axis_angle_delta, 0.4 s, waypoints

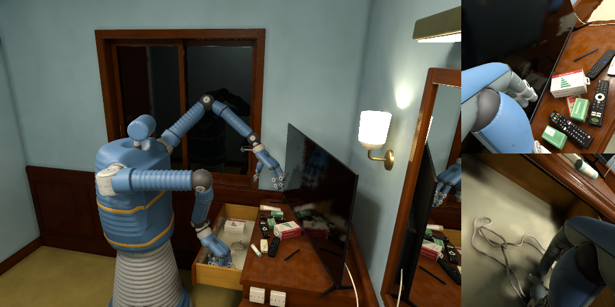R 518 -59 5, -2 -10 -100, 96 -28 1, 7, tips 30 52 176, 32 100 179, 11 70 120, -18 65 106. L 739 359 404, 0 0 -100, -88 47 0, 154, tips 26 17 196, 37 -167 198, 7 -168 200, -22 -169 194. Camera 878 -1448 1195, -20 93 -31, 98 21 1

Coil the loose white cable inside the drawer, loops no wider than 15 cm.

right position: -0.3 -0.2 -0.3; rotation: -0.42 0.89 -0.18 0.7; gripper: 0.0; thumb: 0.0 0.4 0.0; index: 0.1 -0.7 0.0; middle: 0.0 0.0 0.0; ring: 0.0 0.0 0.1
left position: 0.0 0.0 0.0; rotation: 0.00 0.17 0.98 0.6; thumb: 0.0 0.0 0.0
